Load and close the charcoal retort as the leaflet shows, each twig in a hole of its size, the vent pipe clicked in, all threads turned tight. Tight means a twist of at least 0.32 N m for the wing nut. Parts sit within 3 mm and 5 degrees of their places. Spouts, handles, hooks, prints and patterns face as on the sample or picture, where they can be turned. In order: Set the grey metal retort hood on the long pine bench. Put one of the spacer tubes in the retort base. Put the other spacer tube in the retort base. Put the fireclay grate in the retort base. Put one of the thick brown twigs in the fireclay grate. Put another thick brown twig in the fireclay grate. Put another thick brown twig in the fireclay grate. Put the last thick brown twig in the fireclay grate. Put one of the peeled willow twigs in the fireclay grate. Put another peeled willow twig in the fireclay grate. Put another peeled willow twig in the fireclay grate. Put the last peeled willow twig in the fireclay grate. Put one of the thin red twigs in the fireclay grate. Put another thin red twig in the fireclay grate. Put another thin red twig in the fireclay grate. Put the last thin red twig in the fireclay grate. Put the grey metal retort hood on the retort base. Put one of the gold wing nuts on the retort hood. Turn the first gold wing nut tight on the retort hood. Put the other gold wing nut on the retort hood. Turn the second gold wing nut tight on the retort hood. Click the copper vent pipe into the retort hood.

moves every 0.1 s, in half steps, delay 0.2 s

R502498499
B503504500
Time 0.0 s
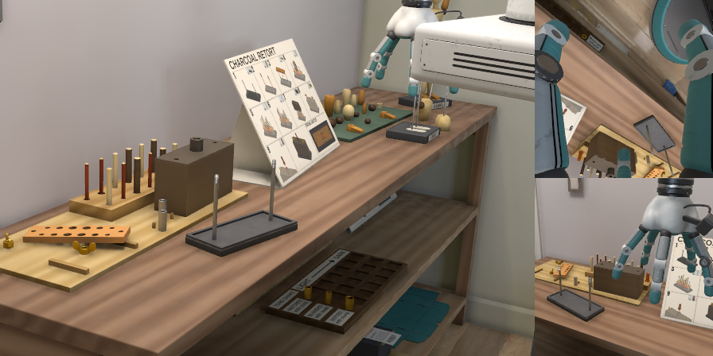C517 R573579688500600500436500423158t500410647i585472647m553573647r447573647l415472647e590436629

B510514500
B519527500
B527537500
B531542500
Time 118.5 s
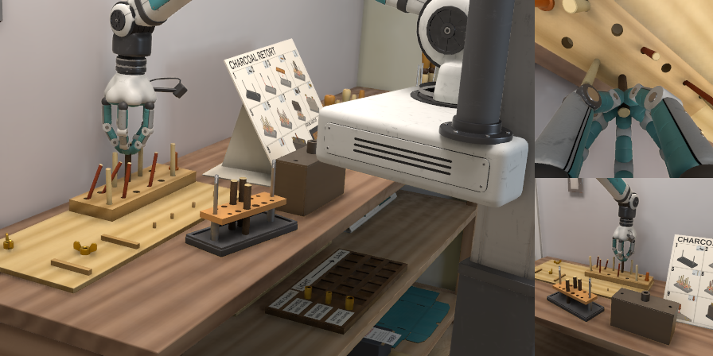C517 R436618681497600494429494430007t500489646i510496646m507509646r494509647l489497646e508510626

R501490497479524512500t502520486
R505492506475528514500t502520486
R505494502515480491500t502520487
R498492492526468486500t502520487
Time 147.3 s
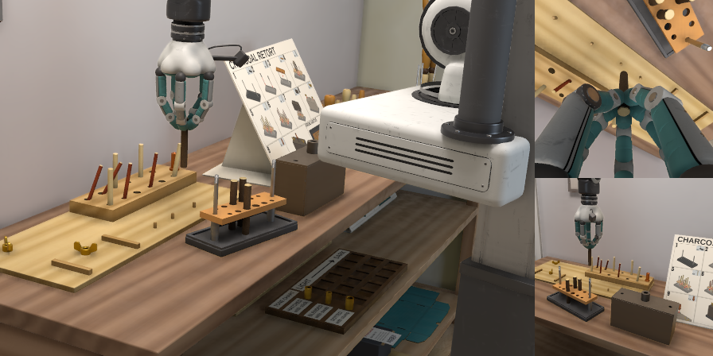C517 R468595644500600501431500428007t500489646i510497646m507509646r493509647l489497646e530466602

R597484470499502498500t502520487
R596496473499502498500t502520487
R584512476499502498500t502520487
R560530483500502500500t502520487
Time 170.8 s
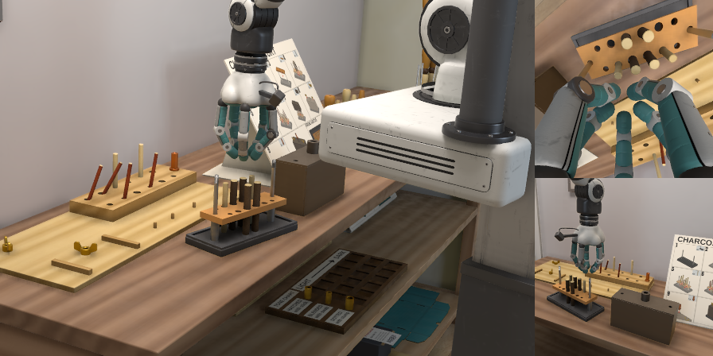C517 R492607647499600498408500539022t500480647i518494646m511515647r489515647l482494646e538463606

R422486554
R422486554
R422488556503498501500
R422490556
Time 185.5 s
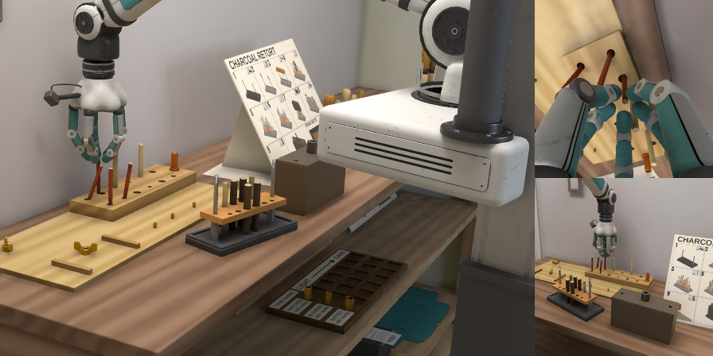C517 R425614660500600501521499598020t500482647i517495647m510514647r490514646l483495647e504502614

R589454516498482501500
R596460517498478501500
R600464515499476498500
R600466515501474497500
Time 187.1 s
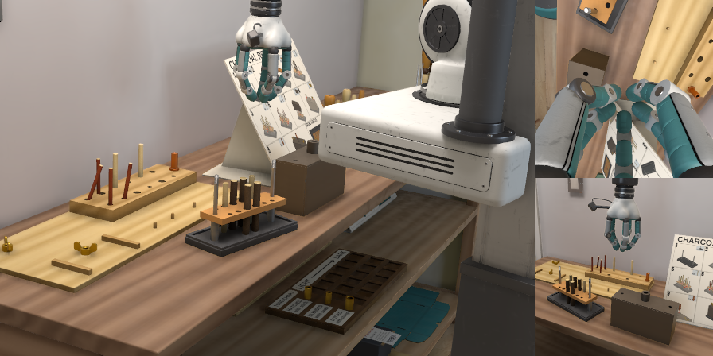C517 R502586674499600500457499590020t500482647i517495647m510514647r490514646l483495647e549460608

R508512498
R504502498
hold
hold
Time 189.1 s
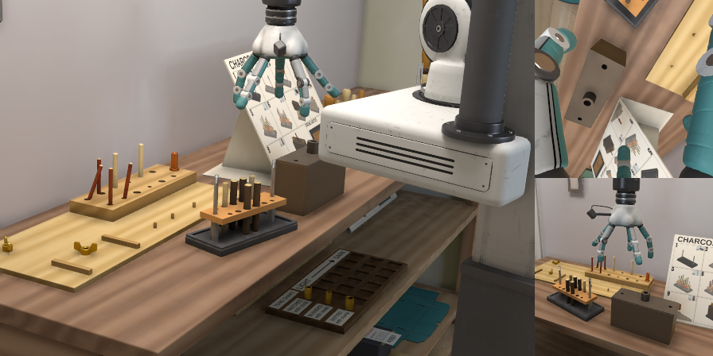C517 R509590674505600502439502579148t500420647i612464630m548567647r452567647l391464632e550460609

R521516493497426475500t500505500m494492500r506491500
R519514493495428476500t500505500m494492500r506491500
R517514494493428477500t500506500m494491500r507491500
R516516497493428477500t500507500m494492500r503496500
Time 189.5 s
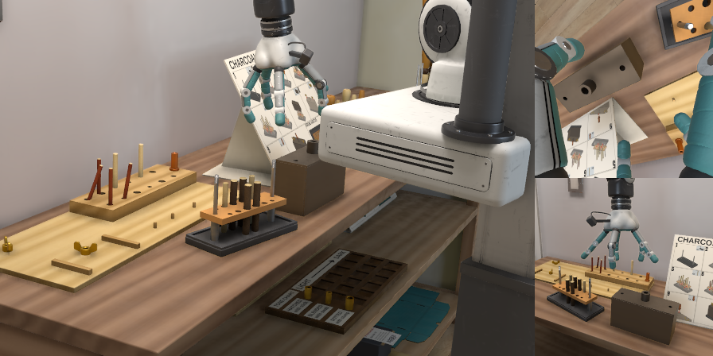C517 R513594673520598507408516536126t500428647i612464630m541557647r459557646l390464632e546462610

R516514497491428476500t500508500m497496500r503496500
R514512498490430474500t500508500m498497500r502497500
R514510498490430474500t500498500r502497500l497499497
R514510498488432475500t500501500i498501502m496494500r504494500l499500499
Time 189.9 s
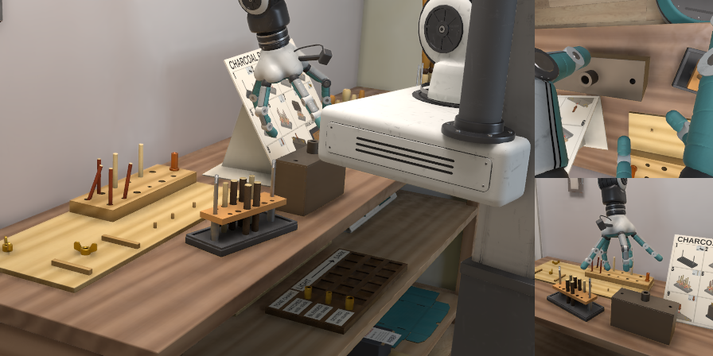C517 R517597673532594515408534482108t500437647i612464630m535549647r464550646l390464632e543463610

R513510499487432473500t500499500i501500499m500499500r500499500l497499497
R511510499486432471500t500504500
R509510500486432471500
R509510500486434471500t500503500i502499498m501502500
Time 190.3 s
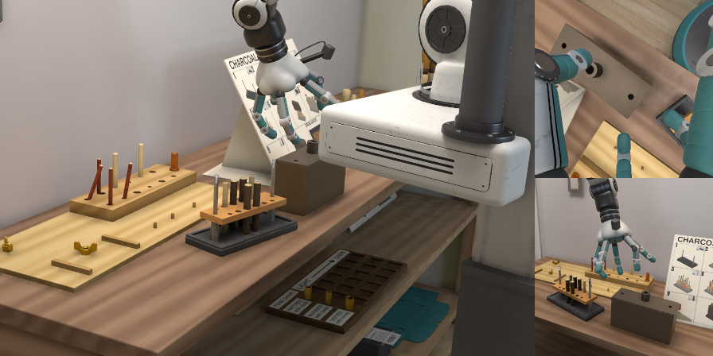C517 R520599673540588526438546436102t500438647i611464631m534546647r466546646l391464633e539465610

R507510501486434471500m500501500l496499496
R506510499484436470500
R504508500486436469500
R504508500486436469500
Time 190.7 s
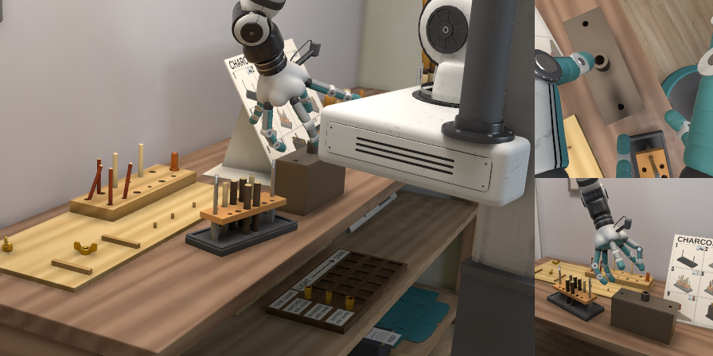C517 R521602673543582537489546412102t500441647i613463629m535547647r465547646l390464632e536466610

R503508501485436467500
R503508501485438467500
R502508499487440467500
R499508498487440467500
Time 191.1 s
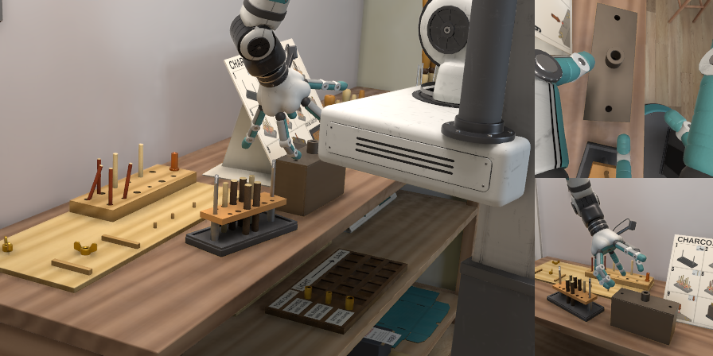C517 R521604674541576550548529417102t500441647i613463629m534548647r465547646l390464632e533467609

R499508498487442467500
R500506500488450470500
R500506500493462477500
R500502500497480488500
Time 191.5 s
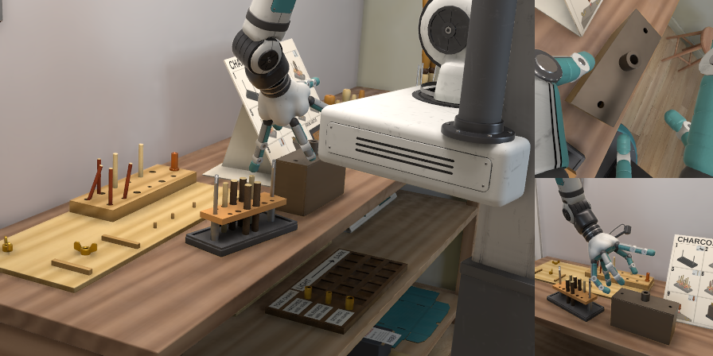C517 R521606674536572559583505444102t500441647i613463629m534548647r465547646l390464632e531468609

hold
R504498498500500500500
hold
R503500501
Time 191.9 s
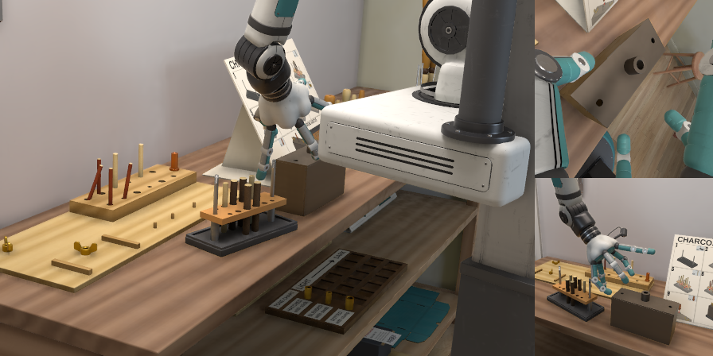C517 R520606674535571562587499451102t500441647i613463629m534548647r465547646l390464632e531469609

R504508505
R509516509501500502500
R512530516
R514542520501500502500
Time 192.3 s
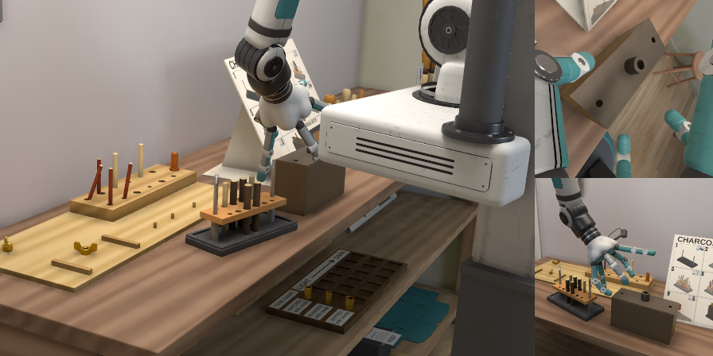C517 R521607675535571562587499451102t500441647i613463629m534548647r465547646l390464632e530469609

R513550518
R511550515
R510544511
R508536507
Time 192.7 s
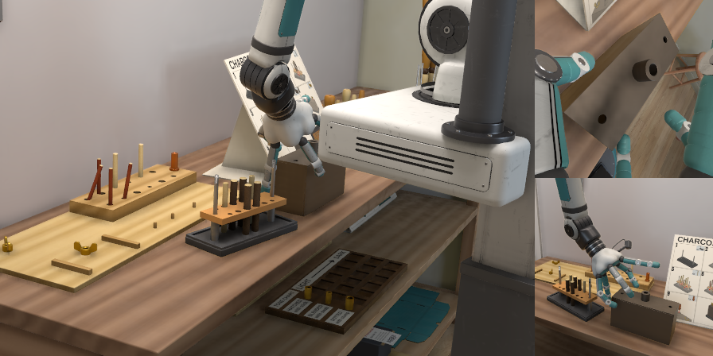C517 R523617679534571562587500451102t500441647i613463629m534548647r465547646l390464632e527476616

R506528504
R504520503
R501510502
hold
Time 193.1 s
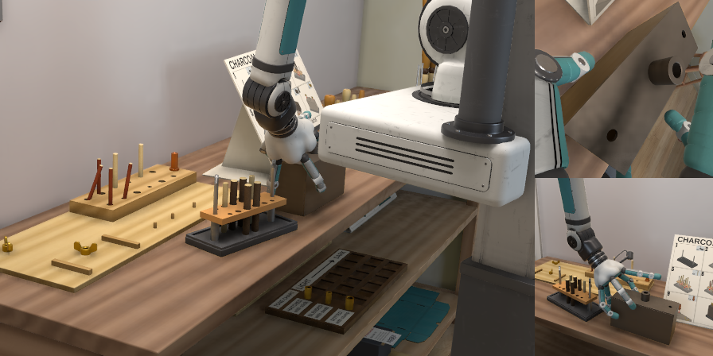C517 R524625680534571562587500451102t500441647i613463629m534548647r465547646l390464632e524482621

Rl495498495
Rt500502500m499499500r501499500l497499497
Rt500505500m497496500r503496500
hold
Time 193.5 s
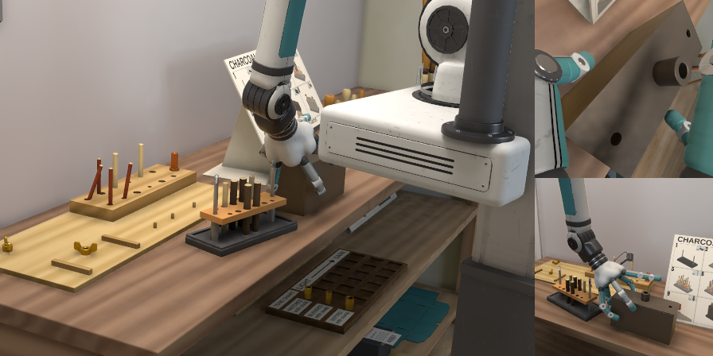C517 R524626680534571562587500451102t500441647i613463629m534548647r465547646l389464631e523483622

Rt500505500m497496500r503496500
Rt500505500m497496500r503496500
Rt500505500m497496500r503496500
Rt500505500m497496500r503496500
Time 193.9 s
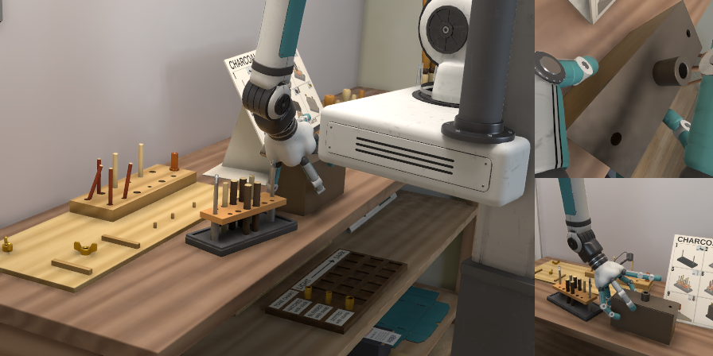C517 R524626680534571562587500452092t500446647i613463629m532544647r468543646l389464631e523483622

Rt500505500m497496500r503496500
Rt500505500m497496500r503496500
Rt500505500m497496500r503496500
Rt500500499m497496500r503496500
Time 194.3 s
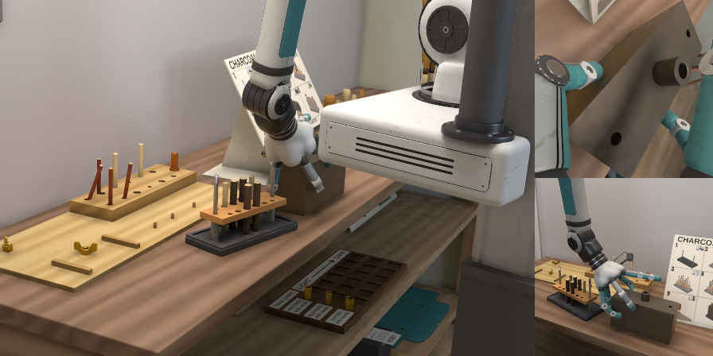C517 R524626680534571562587500452080t500452647i613463629m528539647r471539647l390464631e523483622

Rt500507498i499500501m497495499r503496499l498499498
Rt500521493i497501503m490486495r510486495l501500500
Rt500533487i494502506m485478490r515478491l503501503
Rt500535485i492503507m484475488r516475489l506502505
Rt500535485i493502506m486474489r514474489l506502505
Ri494502505l506502505
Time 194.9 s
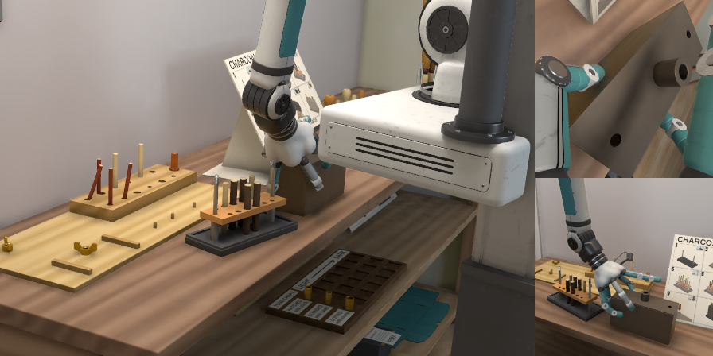C517 R524626680534571562588500452072t500455646i609464632m523537646r477537646l392465634e523483622

Ri494502505m488473490r512474490l506502504
Rm489473490r511474490
R502496499
R502488499t500534485m490473490r510473490l505502503
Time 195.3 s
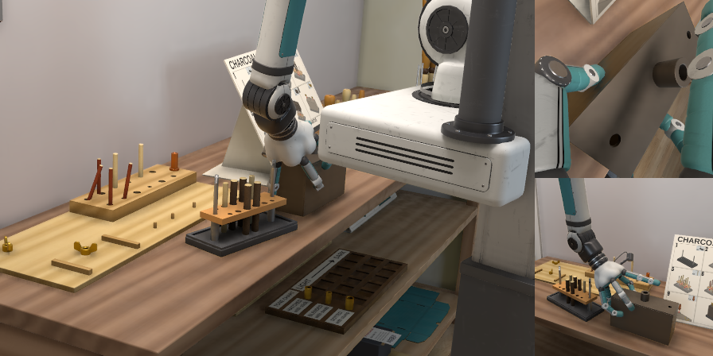C517 R524626680534571562587500452071t500455646i601467639m522536646r477536646l400467639e523483622

R503476501501502502500l506502504
R504466503506512508500m491472489r510473490l507502504
R503458505512524516500
R503458505519540526500
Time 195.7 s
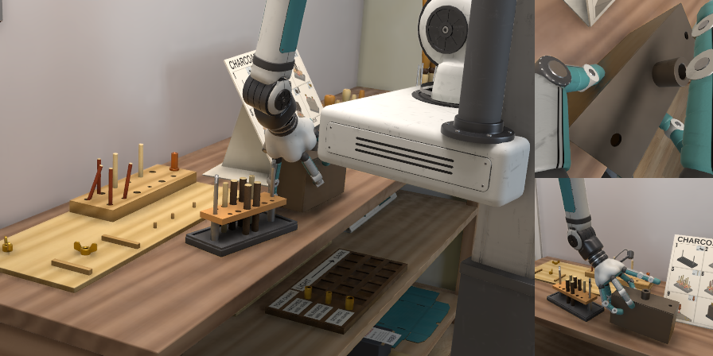C517 R524623680534571562587502450071t500455646i600467640m522536646r477536646l404469642e524482621

R502462508527552534500m492471489r509473490l502501501
R502470510530558537500
R502474510531558538500
R502476510531558538500m493471489r508473490l502501501
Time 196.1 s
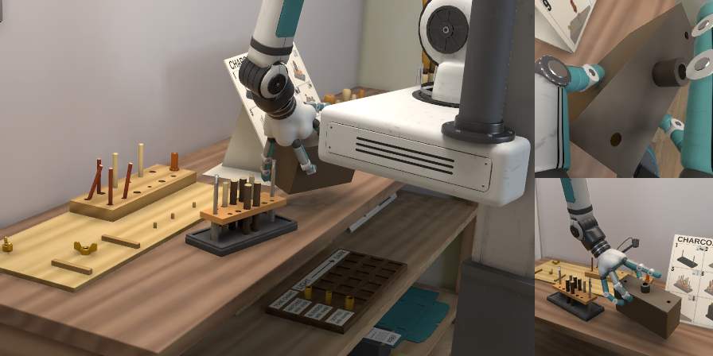C517 R524615682539569561563528428071t500455646i600468640m523536646r477536646l408470644e527477618

R502476510530558537500
R502478508532556536500
R503480507534556535500m494471489r507472490l502500500
R503482507534556535500
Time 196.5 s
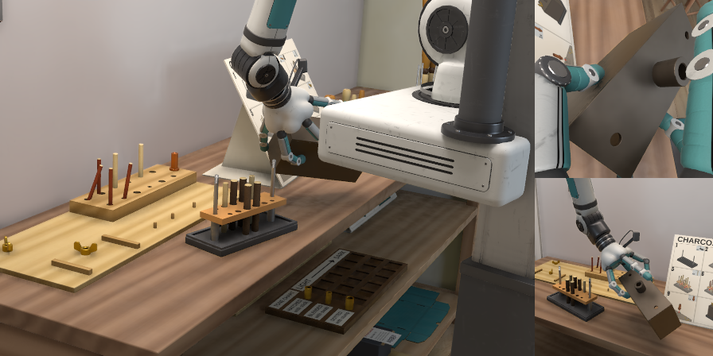C517 R525610684545568558516557420071t500455646i600468640m523536646r477535646l410471645e528476617

R503482505534558535500m495471489r506472490
R503484505533556533500
R503486505533556533500m496470490r505472491
R503486505535556532500
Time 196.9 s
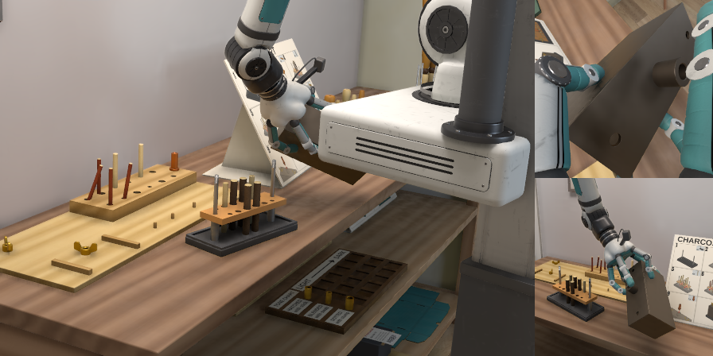C517 R525607686551567554467573441071t500455646i600468640m523536646r476535646l412471645e528476617

R500486504535556532500
R502488504536556530500
R502490504536558530500m497470490r504472491
R502492504536558530500
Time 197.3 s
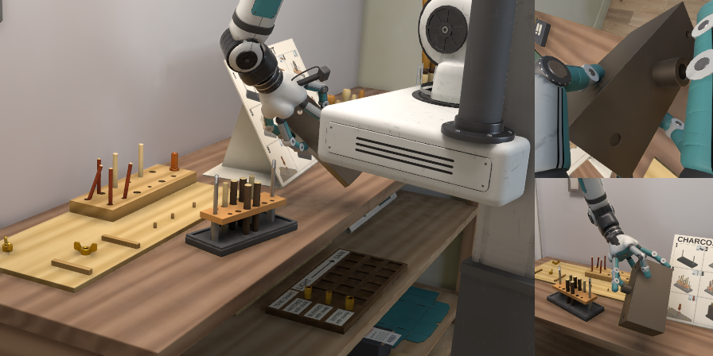C517 R525604687556567548431570482071t500455646i600468640m523536646r476535646l412471645e529476618

R499494503536556530500
R499494503537556527500m498470490r502472491
R501494502537558527500
R499496503537558527500
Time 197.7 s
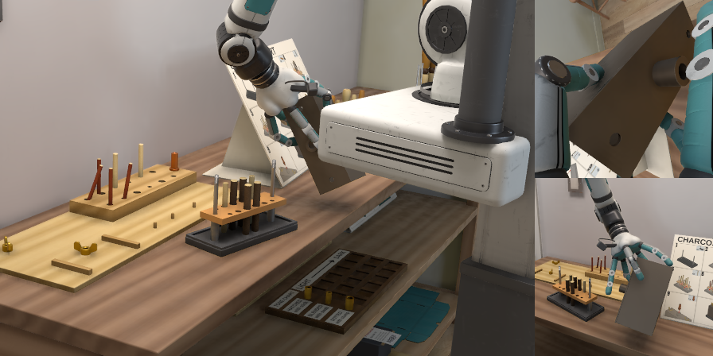C517 R525603687561568541421551533071t500455646i600468640m524535646r477535646l412471645e528477619

R499500503536558525500
R498504501537560522500
R500508500534556522500m499471490r500472491
R500512500525540517500
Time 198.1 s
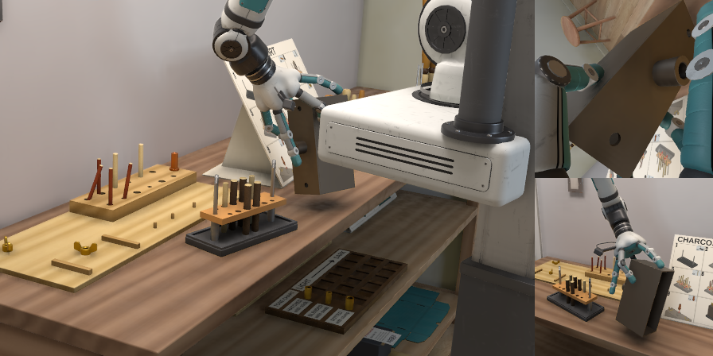C517 R525604688563570532438521576071t500454646i600468640m524535646r477535646l412471645e528479621

R500514500516524510500
hold
R502500499503502501500m499471490r499472491
hold
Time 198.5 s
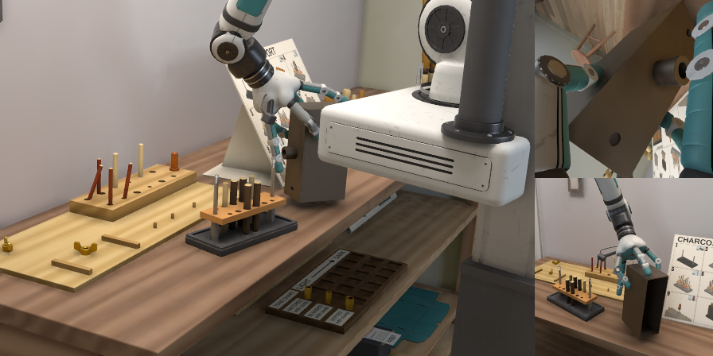C517 R524607688564572527460502592071t500454646i600468640m524535646r477535646l412471645e527482624

R502496499500500500500
R500498500m500471490r498471491
R499502498499504498500
R500506496501508497500
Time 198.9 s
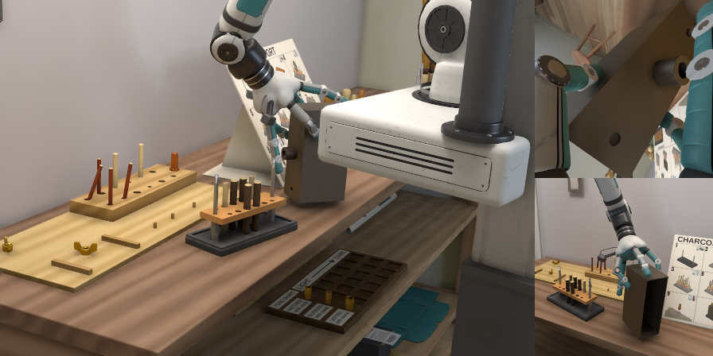C517 R524607688564572527460501592071t500454646i600468640m525535646r477535646l412471645e527482624

R500508496501508497500m501471491r497472491
R500510496501508497500
R499508498
R501506497m502471491r496471491
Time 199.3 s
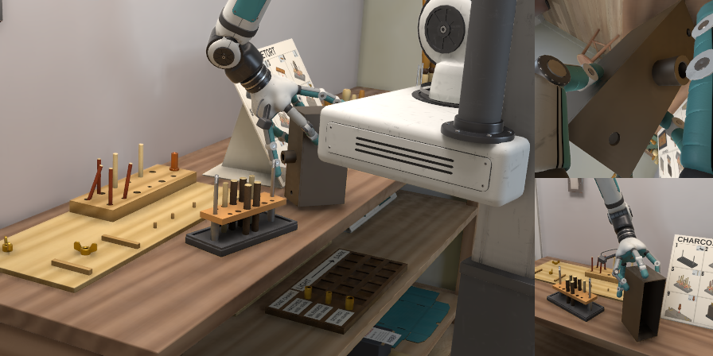C517 R524609687567571524465501594071t500454646i600468640m525534646r476534646l412471645e526484625

hold
R502498499
hold
Rr495472491
R502500499t500528490m499478494r498478494
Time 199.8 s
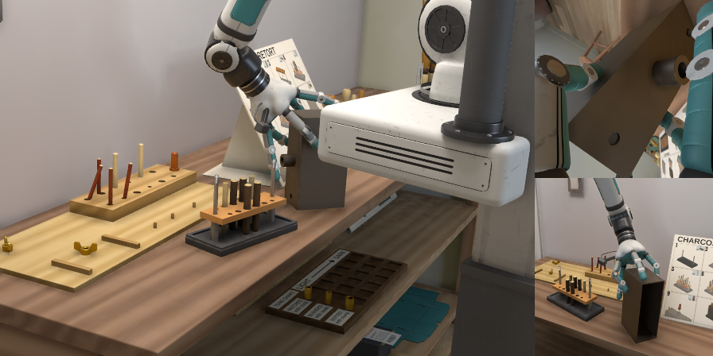C517 R524610687567570523466501594071t500454646i600468640m525534646r476534646l412471645e525486626

Rt500510498m499494499r500494499
Rt500499500m501500500r500501500
Rm501500500
Rm502500500r499500500
Rt500500499m502500500r499500500
R502498499t500498500i502499499m504502500r497503500l497499499
Rt500494500i505498496m507507500r493508500l490497495
Rt500489500i506498495m510511500r491510500l487496492
Rt500490500r492509500l487496492
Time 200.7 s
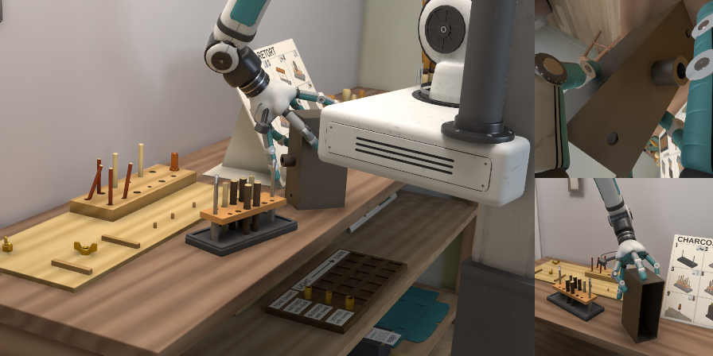C517 R524610687567570523466501594077t500450646i600467640m526537646r475537646l411471645e525486626

Rt500495500i511497491m504506500l488497492
Rt500500501i510497492l492498494
R502498499l493498494
R494490496i504499496l494498495
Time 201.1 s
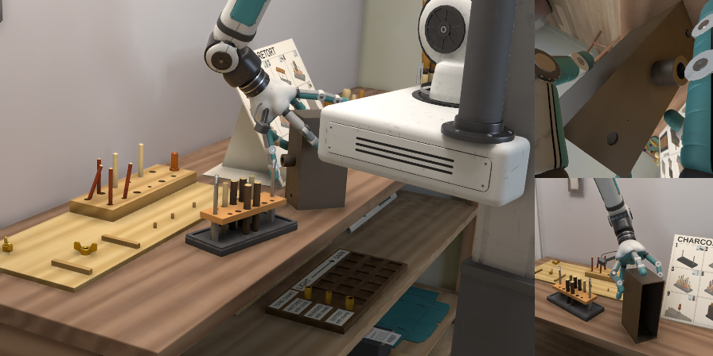C517 R524610687567570523466501594101t500440646i604466637m535547646r466546646l396466636e525486626

R486480493i502499498l497499498
R471466489l498499499
R462452485l499499499
R464442488494502507500
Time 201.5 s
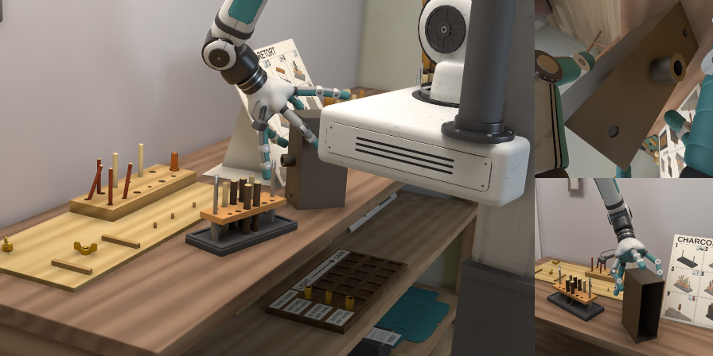C517 R522608686567570523466501594102t500441647i612464630m534547646r465547646l389464630e525485625

R476434496487502515500
R497426504476504524500l497499497
R514426507465506534500l496499496
R533440504455506545500
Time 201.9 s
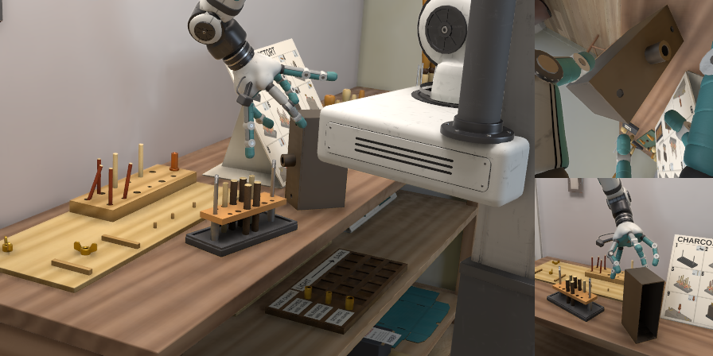C517 R514597684563575520467503594102t500441647i613463629m534547646r465547646l390464632e527479620

R546456503447506556500
R550474508449502566500
R551490514457502573500
R554504521470504578500
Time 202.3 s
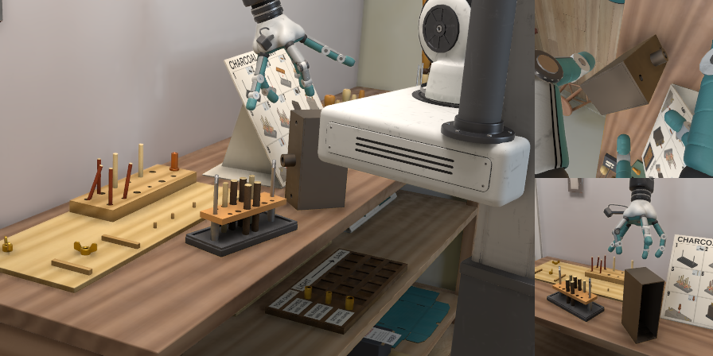C517 R519584684536593490466523591102t500441647i613463629m534547646r465547646l389464631e543469620

R558516530480506580500
R567532535492512577500
R572546537499518573500
R568554523502520556500
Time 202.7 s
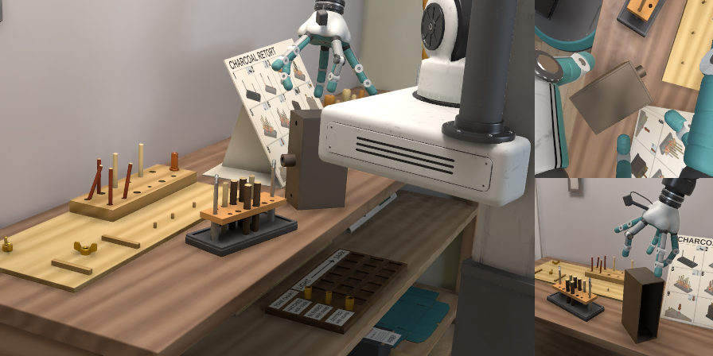C517 R530585689474591466454519587102t500441647i613463629m534547646r465547646l389464631e565470630

R557554513503520539500
R537542503500514524500
R523526498500508515500
R510510498
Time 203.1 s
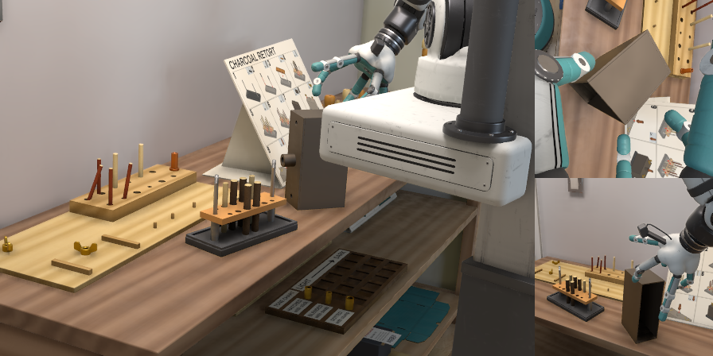C517 R542595694440575473462503592102t500441647i613463629m534547646r465547646l389464631e576477638

hold
R499498498
hold
hold
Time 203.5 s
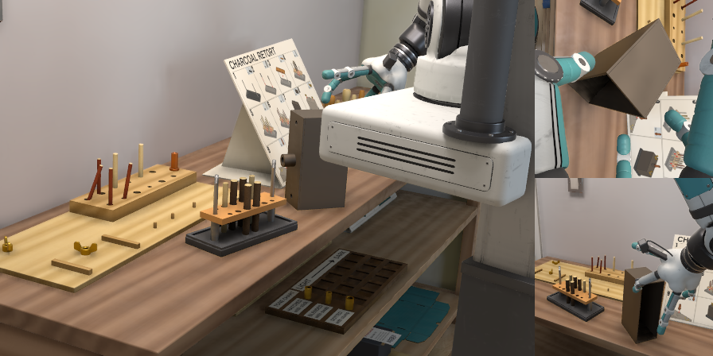C517 R545599694434571475465500594102t500441647i613463629m534547646r465547646l389464631e580480640

hold
R498498496
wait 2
R500498496
hold
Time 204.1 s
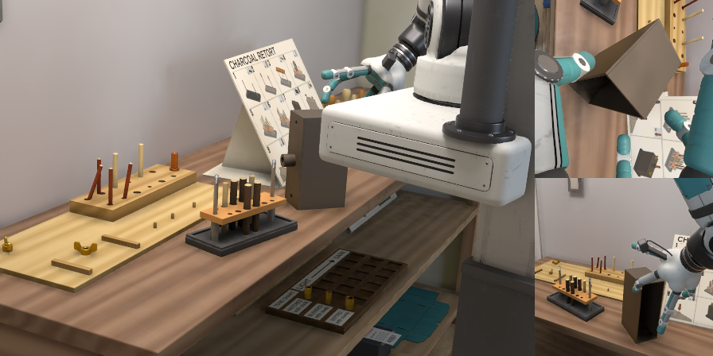C517 R544599694434571475465501594102t500441647i613463629m534547646r465547646l389464631e580480640

hold
R496504495
R489512490501502502500
R476524487
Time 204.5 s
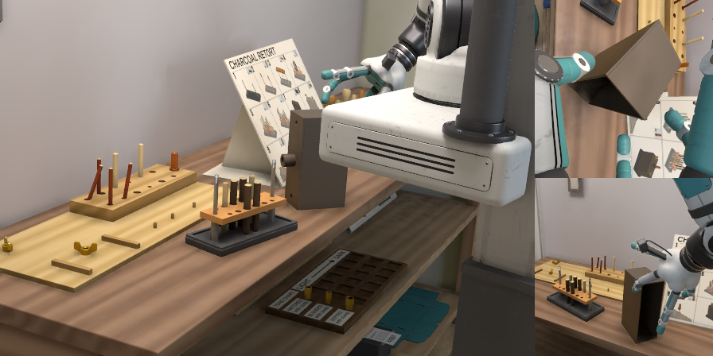C517 R544599694434571475465501594102t500441647i613463629m534547646r465547646l389464631e580480640

R468534484
R466536485
R470530488
R477522489
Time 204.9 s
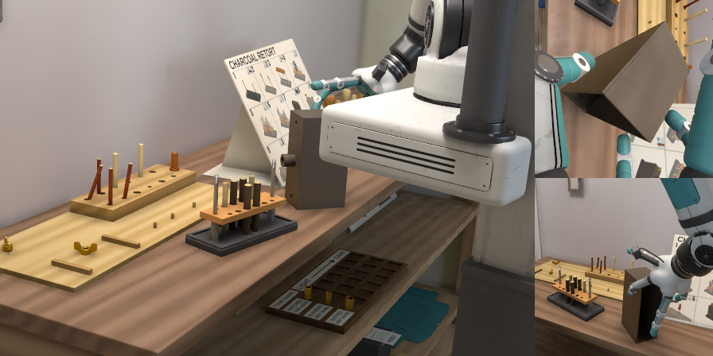C517 R538606691433570475466500594102t500441647i613463629m534547646r465547646l389464631e577483643

R485514492
R495506494
hold
hold
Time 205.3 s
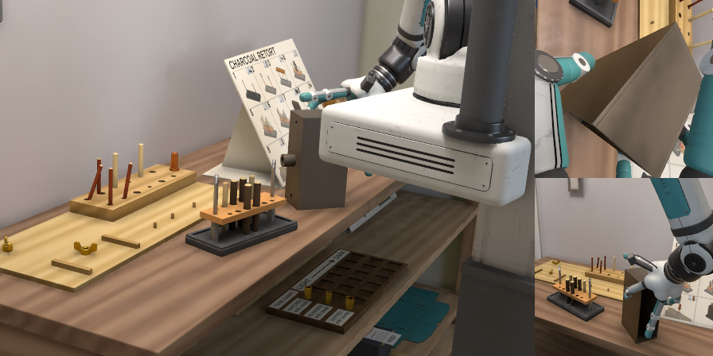C517 R534610690433570475466500594102t500441647i613463629m534547646r465547646l389464631e575484644

Rt500502499m499498500r501498500l498500498
Rt500505499m497496500r503496500
Rt500505500
Rt500505500m497496500r503496500l497499497
Rt500505500m497496500r503496500
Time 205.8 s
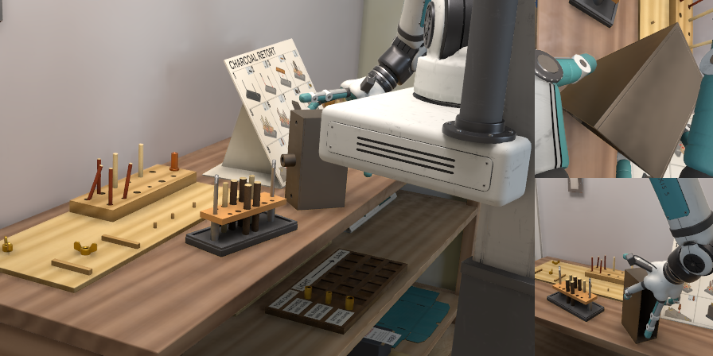C517 R534610690433570476466500594094t500445646i613463629m532545646r467545646l390465632e575484644

Rt500505500m497496500r503496500
Rt500505500m497496500r503496500
Rt500505500m497496500r503497500
Rt500505500m497496500r503497500
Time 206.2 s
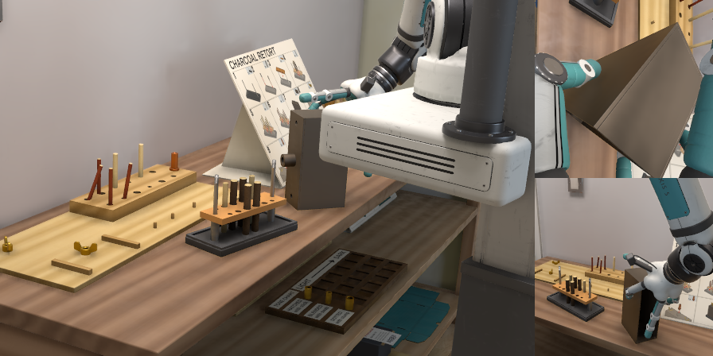C517 R534610690433570476466500594085t500450646i613463629m530541646r470541646l390465632e575484644

Rt500505500m497496500r503497500
Rt500499500m501500500r502496500
R499498498t500512497i499501501m494491498r505492498l499499499
Rt500525491i496501504m487482493r512483494l501500501
Rt500535485i494502505m482475489r517476490l504501504
Ri494502505m485475490r515476490l507502506
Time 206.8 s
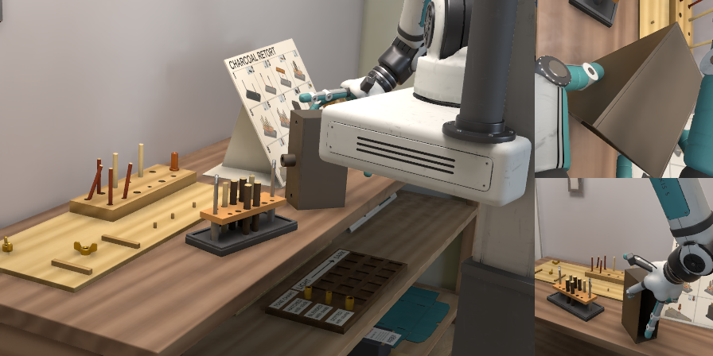C517 R534610690433570476466500594076t500454646i612464630m527537646r474537646l390464632e575484644

Rt500534485i494502505m487474490r513475490l507502506
Ri494502505m489473490r511475490l506502505
Ri494502505r511474490
Ri494502504m490473490r510474490l503501502
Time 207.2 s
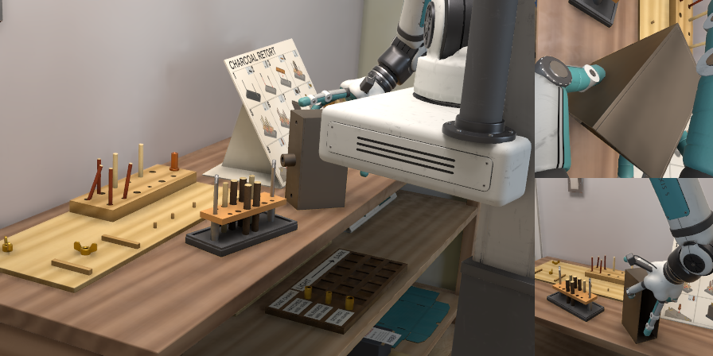C517 R534610690433571476466500594071t500456646i604466636m522537645r478536645l397466638e575484644

R501496497
R499486498i498501501m491472490r509474490
R494478496497504499500i497501502m492472490
R474474488487514495500i495502503r509473490
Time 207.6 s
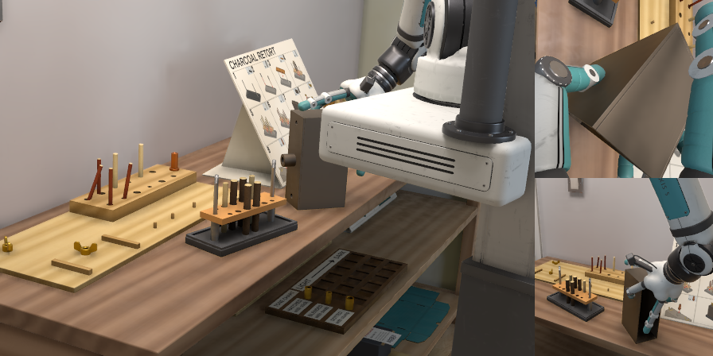C517 R534610690433571476466500594071t500456646i598468641m522537645r477536645l402468641e575484644

R451472481473524490500
R427472477463534486500i498501501m493471490r508473491
R415472474454544482500i498500501
R410474478449550480500
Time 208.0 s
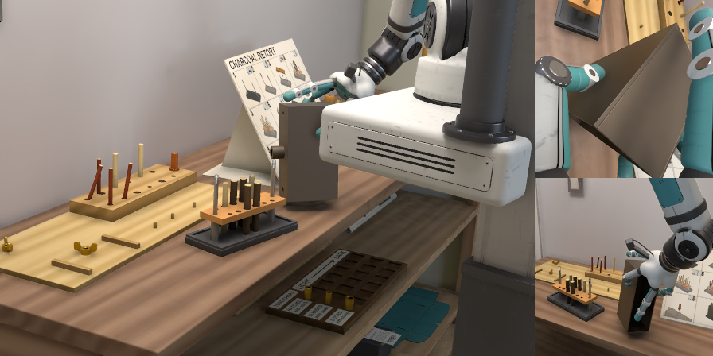C517 R526605688434571475479515597071t500456646i594470643m522536646r477536645l403468642e572481641

R413476483446554479500i498500501m494471490r507473491
R415480489445556477500
R417482492447556476500m495471490r506473491
R420484493447554476500
